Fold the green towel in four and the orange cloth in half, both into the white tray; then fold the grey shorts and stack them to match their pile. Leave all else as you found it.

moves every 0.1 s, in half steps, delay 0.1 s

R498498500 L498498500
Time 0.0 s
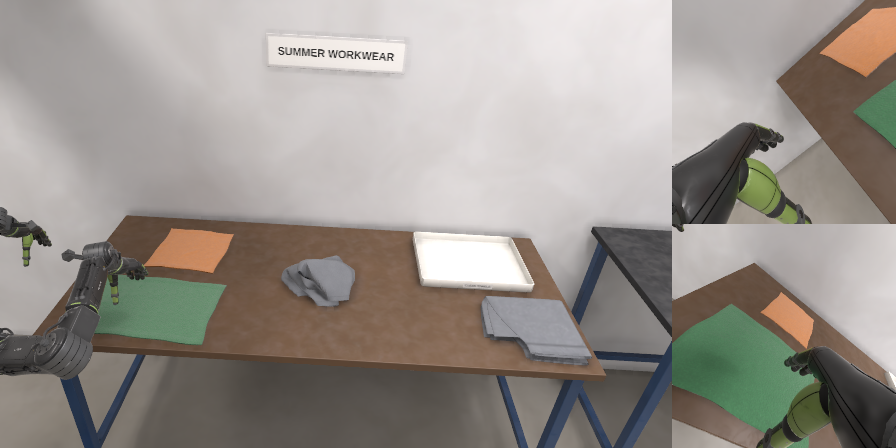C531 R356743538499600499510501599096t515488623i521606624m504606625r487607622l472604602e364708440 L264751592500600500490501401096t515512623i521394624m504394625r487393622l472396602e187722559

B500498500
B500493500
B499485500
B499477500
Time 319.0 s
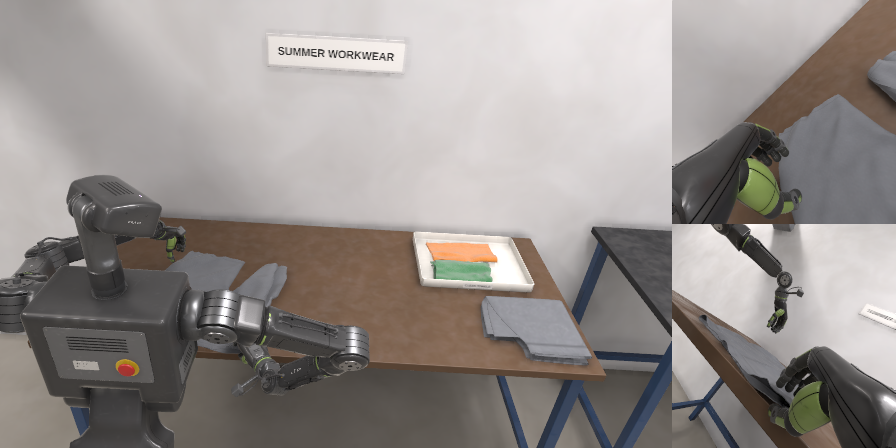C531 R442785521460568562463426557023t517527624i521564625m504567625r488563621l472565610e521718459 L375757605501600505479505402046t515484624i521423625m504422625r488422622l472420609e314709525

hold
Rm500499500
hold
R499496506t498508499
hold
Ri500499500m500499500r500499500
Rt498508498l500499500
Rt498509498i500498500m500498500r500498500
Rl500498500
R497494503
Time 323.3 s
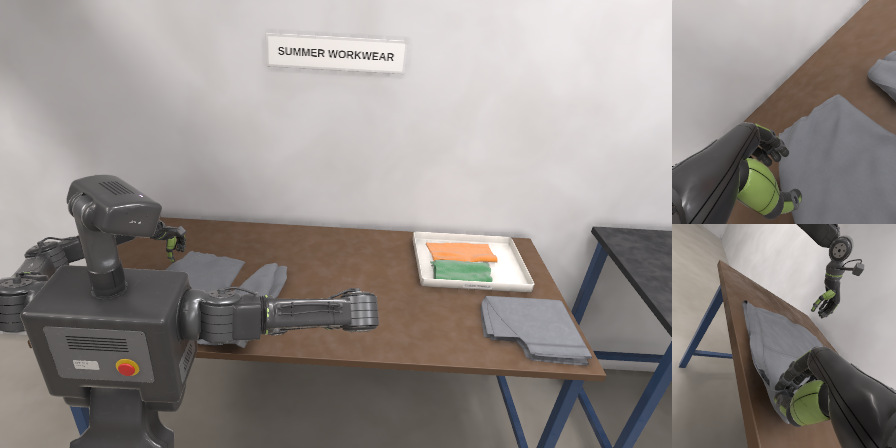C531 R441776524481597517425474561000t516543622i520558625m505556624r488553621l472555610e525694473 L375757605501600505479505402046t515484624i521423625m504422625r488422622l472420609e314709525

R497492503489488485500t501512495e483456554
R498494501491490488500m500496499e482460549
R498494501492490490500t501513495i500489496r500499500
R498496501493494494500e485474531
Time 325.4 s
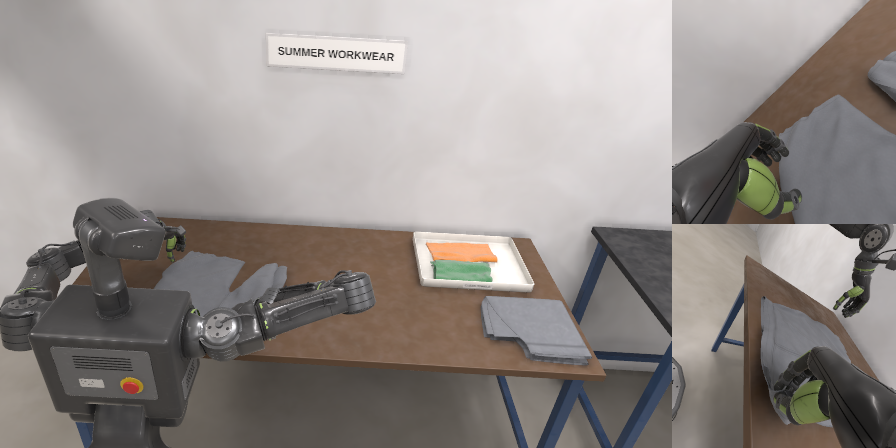C531 R442775525491599506417489554000t516543623i522557625m504556624r488552621l472553610e523693476 L375757605501600505479505402046t515484624i521423625m504422625r488422622l472420609e313718527

Re504530482 Le501524504
R497498497e504530482 Le503522505
Re503526486 L499498498e503520503
R499498498e503522488 Le501516502
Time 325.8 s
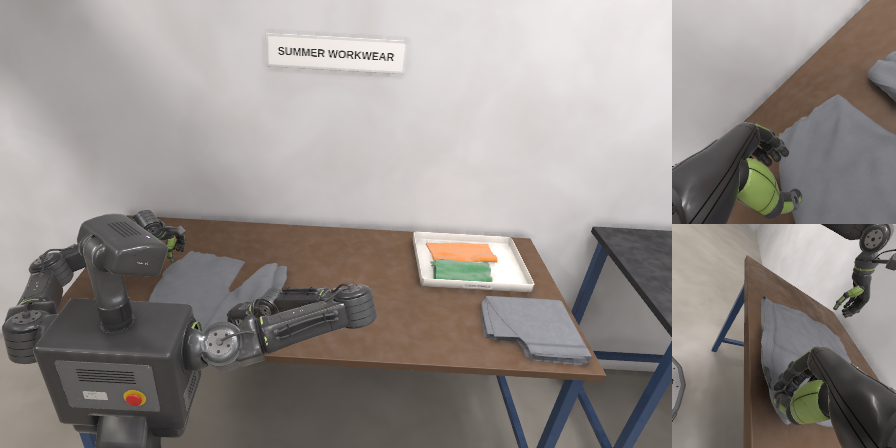C531 R441775525491599506417489554000t516543623i522557625m504556624r488552621l472553610e524700472 L375757605501600505479505402046t515484624i521423625m504422625r488422622l472420609e313722527

Re502518492 L499498498e501512502
R499500498e501514494 Le501510502
Re500508498 L499498498
hold
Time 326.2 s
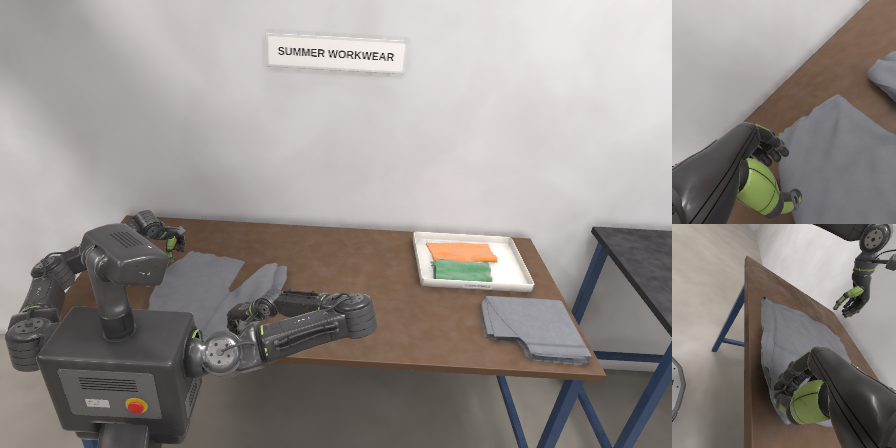C531 R442775525491599506417489554000t516543623i522557625m504556624r488552621l472553610e524703470 L375757605501600505479505402046t515484624i521423625m504422625r488422622l472420609e314724528

hold
hold
hold
hold
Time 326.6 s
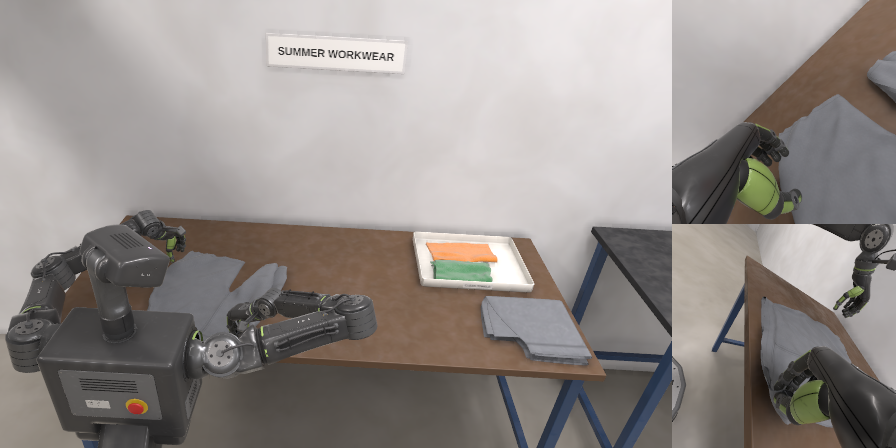C531 R441775525491599506417489554000t516543623i522557625m504556624r488552621l472553610e524703470 L375757605501600505479505402046t515484624i521423625m504422625r488422622l472420609e314724528

hold
R494498499 B500499499
R490498498500498500500 B501498497
R484498496500496500500 B502497494
R480498497500496500500 B504496492
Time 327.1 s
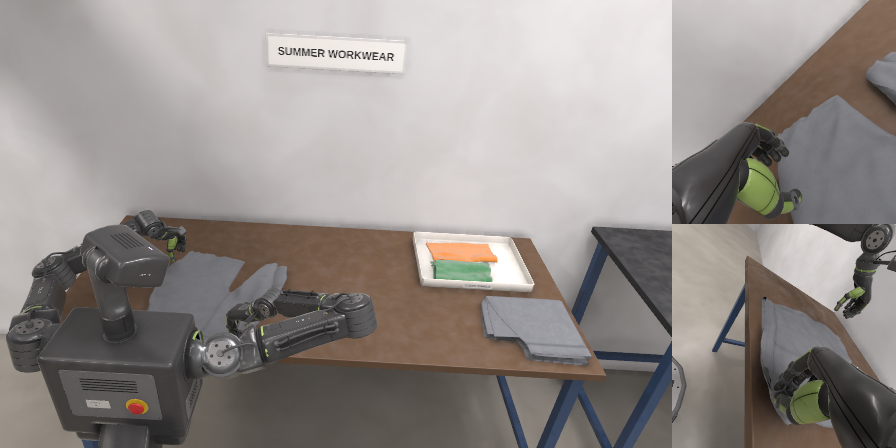C531 R441775525491599506416490554000t516543623i522557625m504556624r488552621l472553610e525702471 L377757605501600505479505402046t515484624i521423625m504422625r488422622l472420609e315724529

R474498498500496500500 B505494490
R470500497500496500500 B506493487
R466500496500494500500 B506492485
R461498493500492500500 B507491483
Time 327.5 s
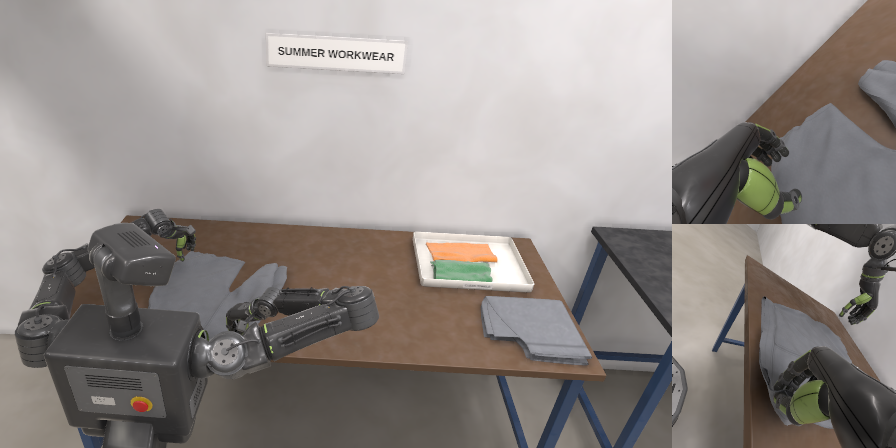C531 R441775525492599505416490554000t516543623i522557625m504556624r488552621l472553610e526699476 L386757608501600505475505403046t515484624i521423625m504422625r488422622l472420609e321724534

R454496493500492500500 B508490482
R452498493502492500500 B509489480
R450498495502492500500 B509488479
R448498494500492500500 B510488478
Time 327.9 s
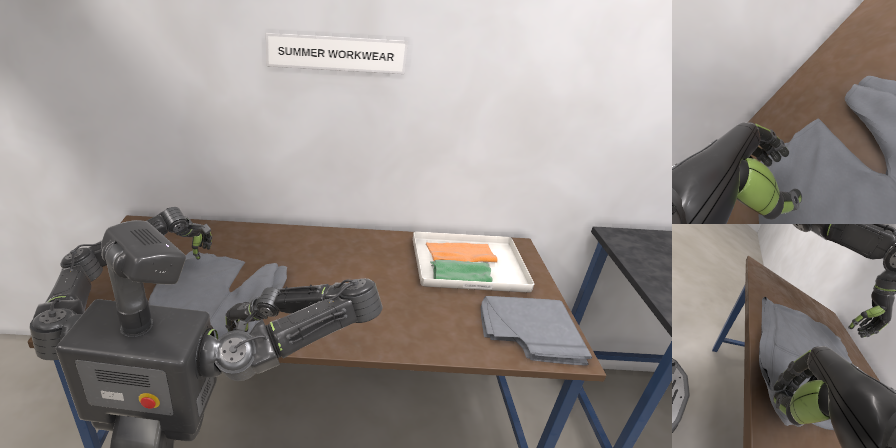C531 R441775525492599506416490554000t516543623i522557625m504556624r488552621l472553610e529699481 L401757612502600505469505405046t515484624i521423625m504422625r488422622l472420609e332724541

R448498494500490502500e469496552 B510488477
R444498493500490502500e469498552 B510487476
R444498493500490500500e469504552 B510487476
R445498491500490500500e469508552 B510487476
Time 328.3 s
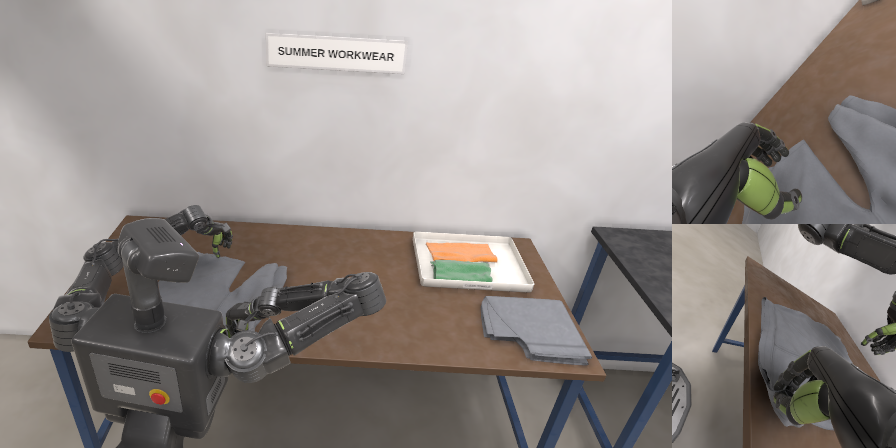C531 R441775525491599505416490553000t516543623i522557625m504556624r488552621l472553610e531699488 L418757615502600505463505407046t515484624i521423625m504422625r488422622l472420609e344724550

R446498494502492500500e470508550 B510487476
R446498494502492500500e470508549 B510487477
R446498494500490500500 B510488478
R448498494500490500500 B509488479
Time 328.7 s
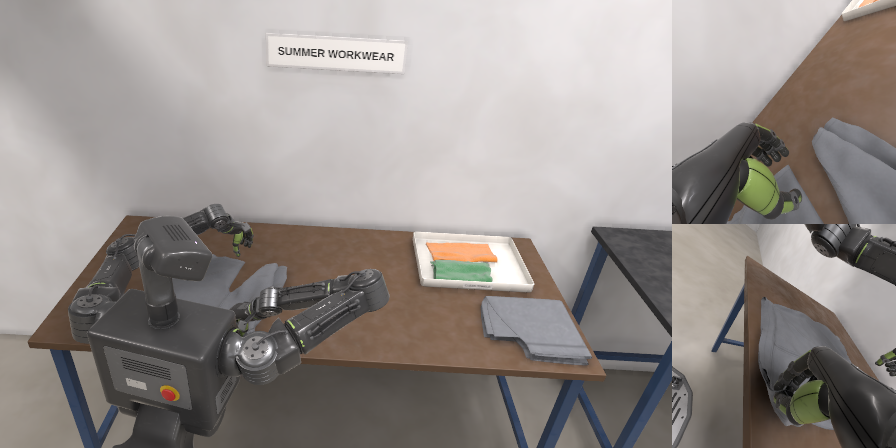C531 R441775526491599506416490554000t516543623i522557625m504556624r488552621l472553610e533700493 L436757617502600505456505410046t515484624i521423625m504422625r488422622l472420609e358724557

R452498493500492500500 B509489480
R458498494500494500500 B508490482
R460498495500494500500 B507491483
R466498496502494500500 B506492485
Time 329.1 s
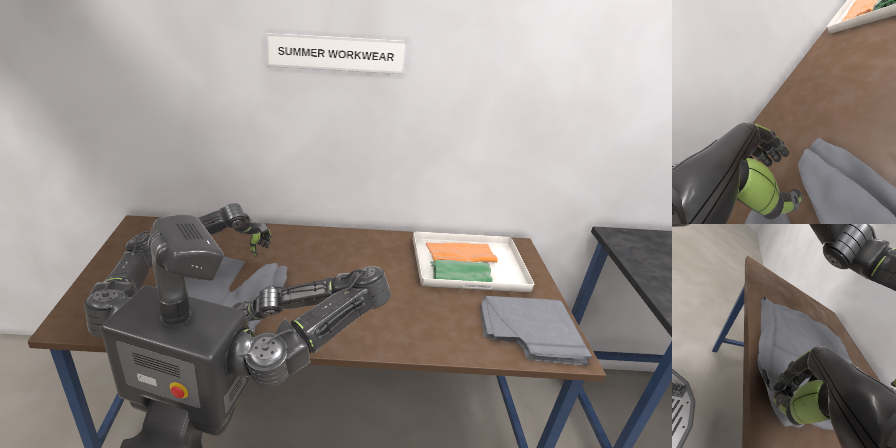C531 R441775526492600505416490554000t516543623i522557625m504556624r488552621l472553610e535701497 L451757617502600504451505413046t515484624i521423625m504422625r488422622l472420609e369724562

R468498495501494502500 B506493487
R474500496 B505494489
R480500497500496500500 B504495491
R486498497 B502497494
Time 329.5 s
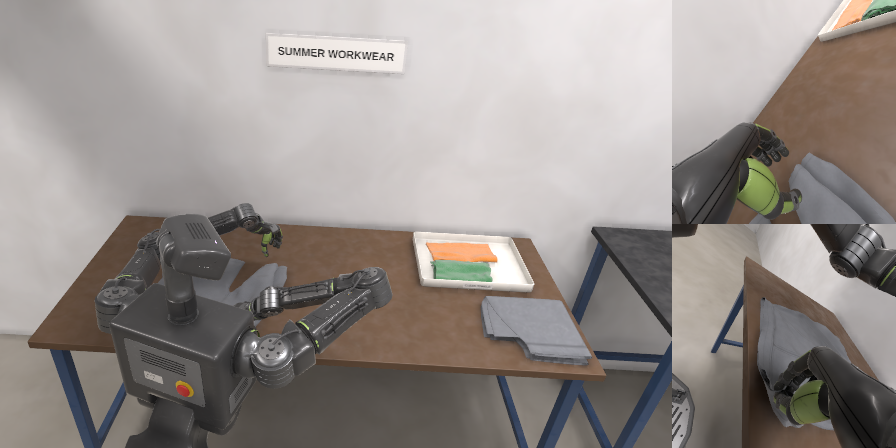C531 R441775526491599506416489554000t516543623i522557625m504556624r488552621l472553610e536703498 L459757617503600504448505414046t515484624i521423625m504422625r488422622l472420609e376724565

R490496498 B501498497
R495498497
hold
hold
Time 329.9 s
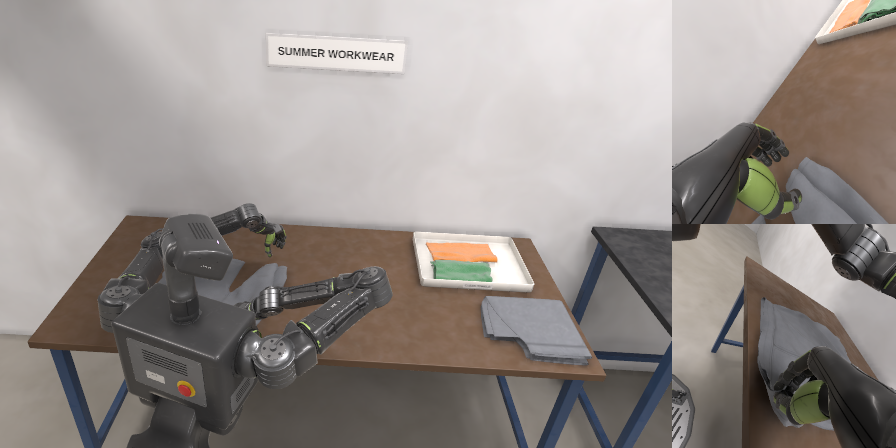C531 R441775525491599506416489554000t516543623i522557625m504556624r488552621l472553610e536703499 L461757617503600504448505415046t515484624i521423625m504422625r488422622l472420609e377724565

hold
hold
L505512505500498500500
L511528515498494500500
L513540522498492500500
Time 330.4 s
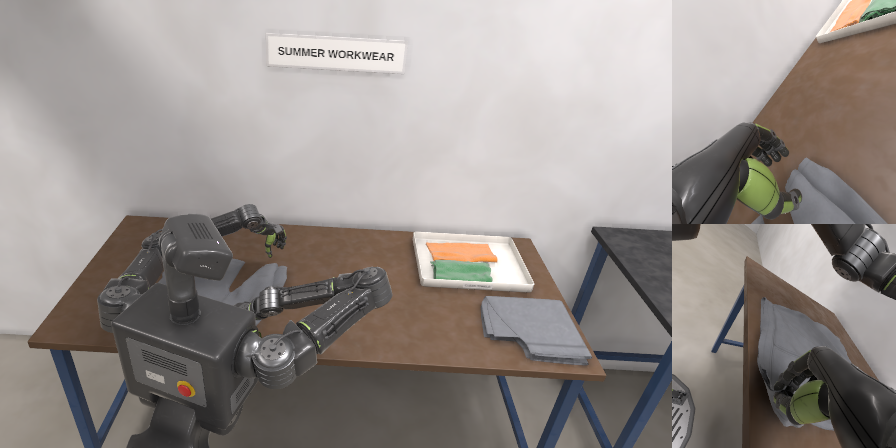C531 R441775526491599506416489554000t516543623i522557625m504556624r488552621l472553610e536703499 L462760619503600504450504414046t515484624i521423625m504422625r488422622l472420609e379726565

L517544524499492498500i500499500
L515550524497490497500
L515550524496488499500
L512546519498488500500
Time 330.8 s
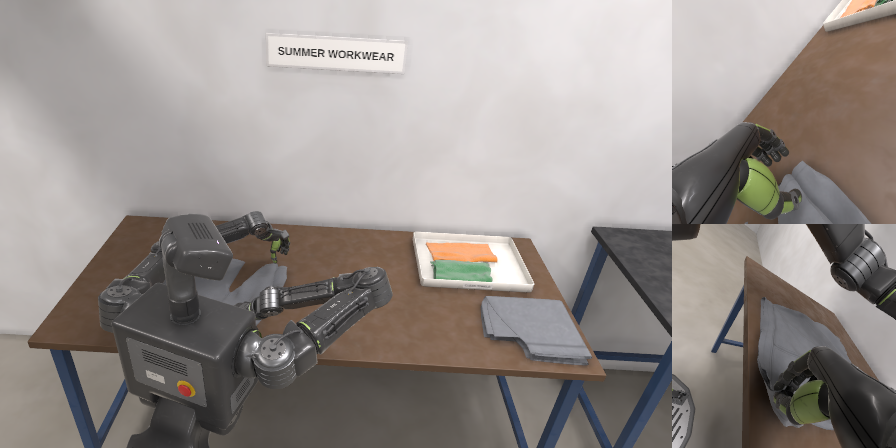C531 R441775526491599506416489554000t516543623i522557625m504556624r488552621l472553610e536703499 L465771624503600501456502410047t515484624i521422625m504422625r488422622l472420609e386730564

L509544514499488498500
L504540507
L501536502500498500500
L500532502
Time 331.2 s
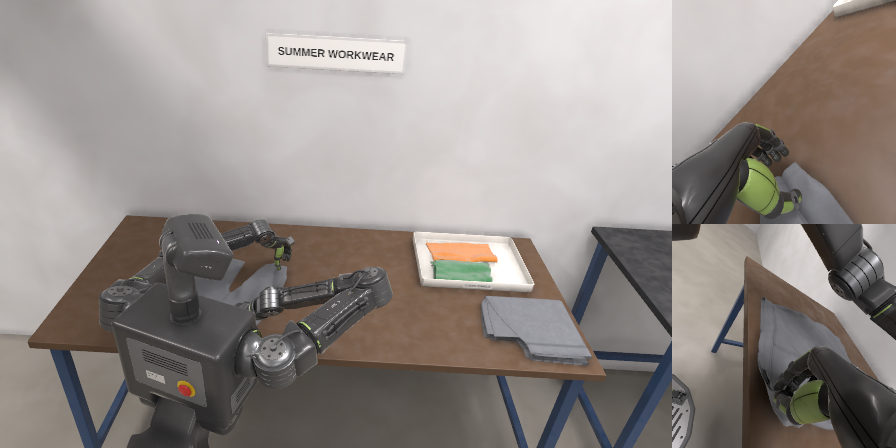C531 R441775526491599506416489554000t516543623i522557625m504556624r488552621l472553610e536703499 L466781626504600500461502408047t515484624i521422625m504422625r488422622l472420609e390734562

L502528500500500500500
L500524500
L500518500
L498512500
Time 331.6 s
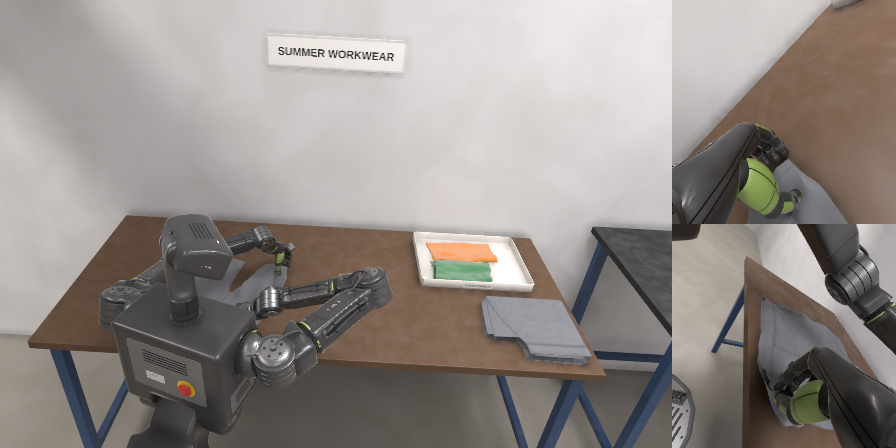C531 R441775526491599506416489554000t516543623i522557625m504556624r488552621l472553610e536703499 L467786627504600500461501408047t515484624i521422625m504422625r488422622l472420609e391736562

L499508498
L499504498t500501500
hold
Lt501501500
hold
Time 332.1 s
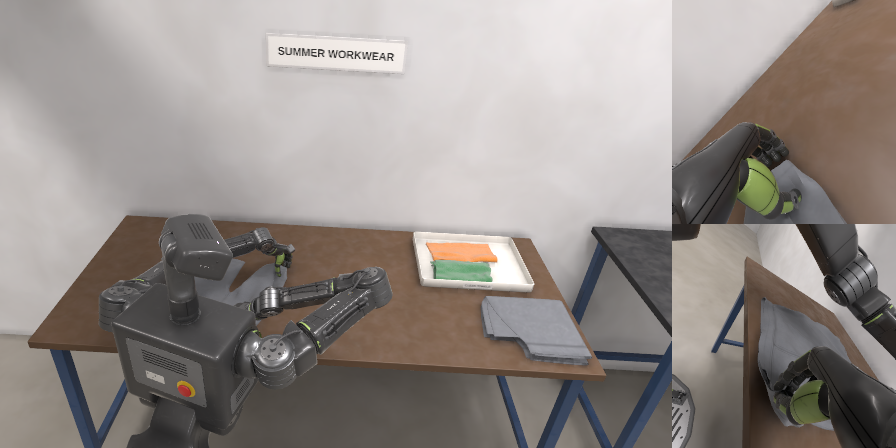C531 R441775525491599506416489554000t516543623i522557625m504556624r488552621l472553610e536703499 L467787627504600500461501408047t515484624i521422625m504422625r488422622l472420609e391737561

L499502498500498500500t501500500r500504500l500504500
L499502498500496500500t501493500i500503500m500502500r500505500l500506500
L499504498500494500500t500497500i500504500m500504500r500502500l500503500
L499504498500492500500t501489499i500506500r500503500l500503500
L499504498500492500500t500497500i500503500m500504500r500501500l500501500e504496501
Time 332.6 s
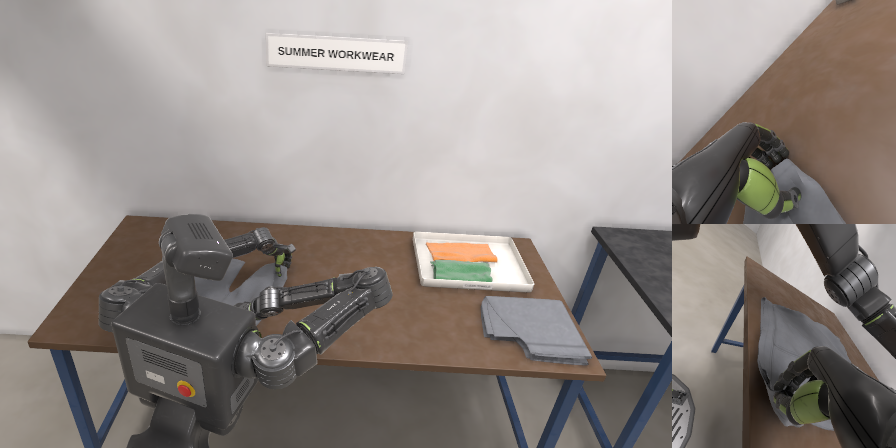C531 R441775525491599506416489554000t516543623i522557625m504556624r488552621l472553610e536703499 L467787627504600500464501407041t515481624i521425625m504425625r488426622l472424609e392737561

L498504500500492500500t501489498i500505499m500503499r500504500l500504500
L498504500502492500500t502478495i500511498m500507499r500505500l500504500
Lt504465487i500518495m500510497l500504500
Lt504467486i500518495m500511497r500504500l500504500
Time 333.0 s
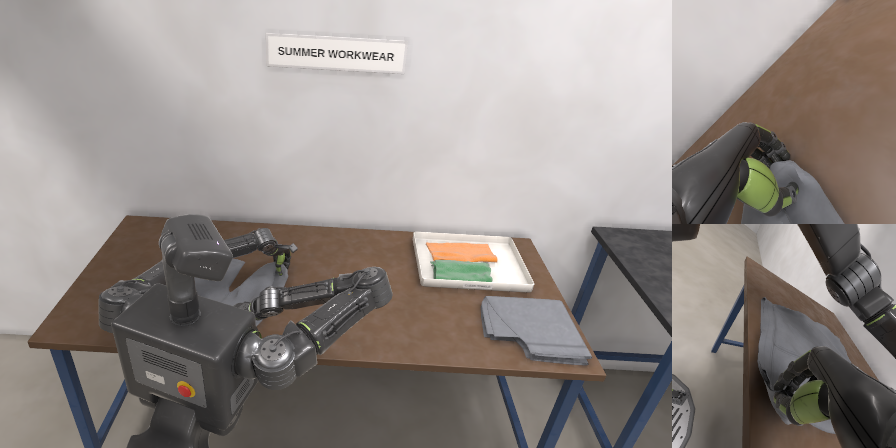C531 R441775526491599506416489554000t516543623i522557625m504556624r488552621l472553610e536703499 L466788627503600500469501405018t515465621i521435624m504431624r488430622l472428609e393736561

Lt502482492m500509498r500505500l500506500
Lt501492498i499509498m500505500r500506500l500506500
Lt500495499i499509498r500506500l500506500
Lt500497500i499509498r500505500l501505500
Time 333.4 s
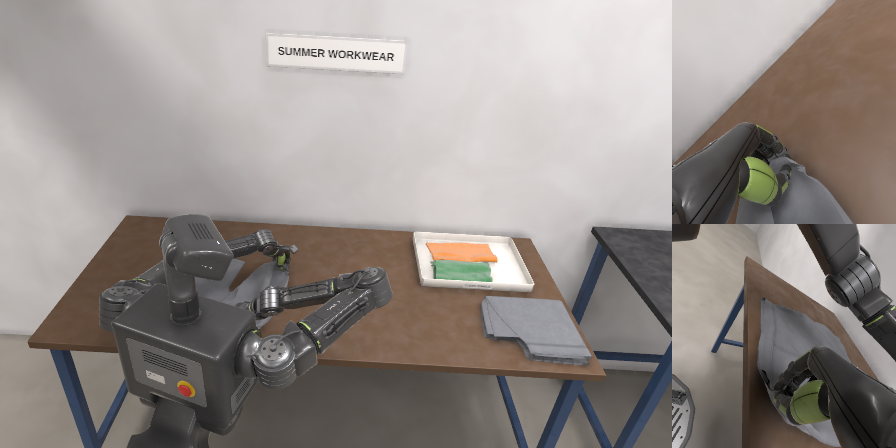C531 R441775526491599506416489554000t516543623i522557625m504556624r488552621l472553610e536703499 L466788627503600501469502405000t517452618i521439623m504440623r488436622l472435609e392736561

L499498498500500498500t500499500i500508498m500502500r500505500
Lt500497500i500508498m500503500l500503500
Lt501492498i500511497m500504500
Lt501488495i499513496m500505499r500502500l500502500
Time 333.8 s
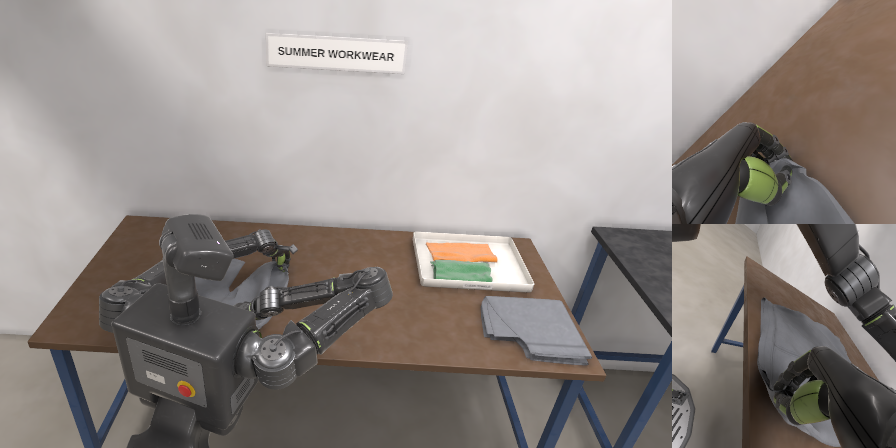C531 R441775526491599506416489554000t516543623i522557625m504556624r488552621l472553610e536703499 L466788627504600501469502405000t517453619i521440625m504441624r488442622l472440609e392736561

Lt502481490i499518493m501508497r500503500l500502500
Lt503479488i499520492m501509496l500502500
Lt503477486i499521491m501509496l500502500
L499498498502500500500t503476486m500509496r500502500l500502500
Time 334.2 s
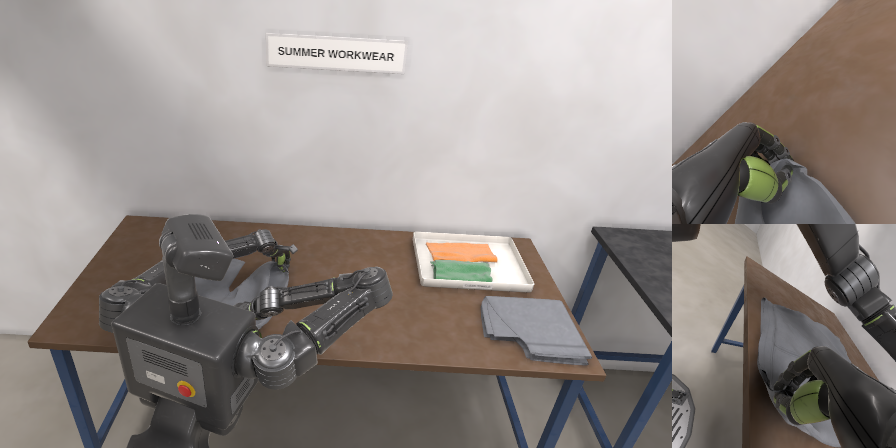C531 R441775526491599506416489554000t516543623i522557625m504556624r488552621l472553610e536703499 L466788627504600501469502405000t518452619i524441625m504443624r487444622l472442609e392736561

Li496521491m500509496
Lt503478487m500509496l500502500
Lt503479487i492519492m501510496r500502499
Lt504480488l500502500
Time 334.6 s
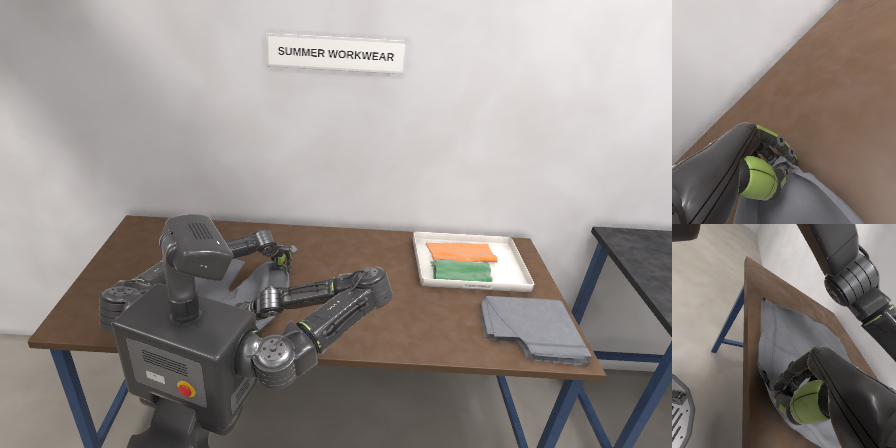C531 R441775526491599506416489554000t516543623i522557625m504556624r488552621l472553610e536703499 L466788627504600502469503405000t515447617i527445624m504443624r487446622l472444609e392736561

Li493517493m501511496r500502500
Lt508481489i498520491
Lr500502500
Lt507480488m501513494l501501500
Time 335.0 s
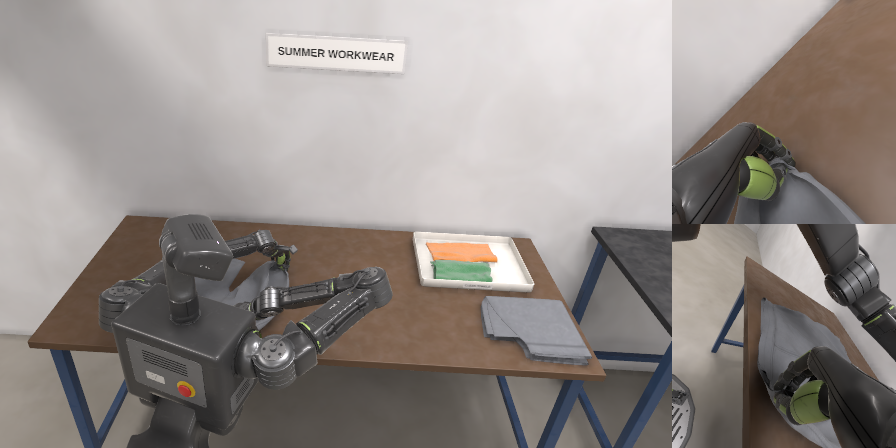C531 R441775526491599506416489554000t516543623i522557625m504556624r488552621l472553610e536703499 L466788627504600502469503405000t510447617i520443625m503442625r487447622l472446609e392736561

L500502498i500521490
hold
hold
Ll500501500
hold
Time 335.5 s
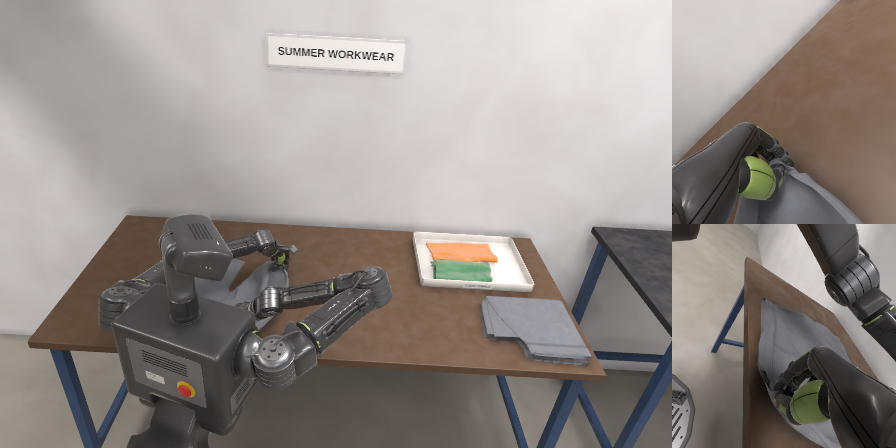C531 R441775525491599506416489554000t516543623i522557625m504556624r488552621l472553610e536703499 L466787627504600502469503405000t510447617i521443625m503441626r487448622l473447609e392736561

R499498498 L500502498
R497496497 L501498496
R495496497500498500500 L501494494
R495496495 L502490492
R495494495500498500500 L504484491500502498500
R495494495500498500500 L504480491
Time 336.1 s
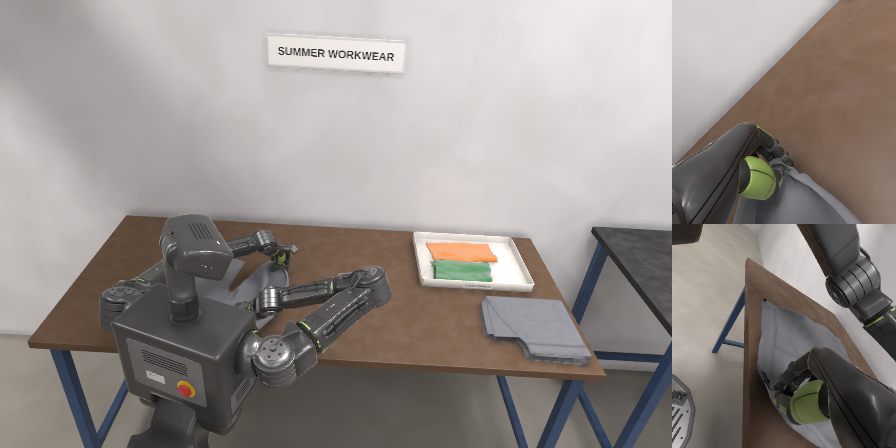C531 R440775525491599506416489553000t516543623i522557625m504556624r488552621l472553610e536703499 L467787626504600502469503405000t510447617i521443625m503441626r487448622l473447609e391736562

R495494497500498500500 L504478491502502500500
R495494497500496500500 L507476489
R494492499 L511472490
R494492499500496500500 L515468489500502500500
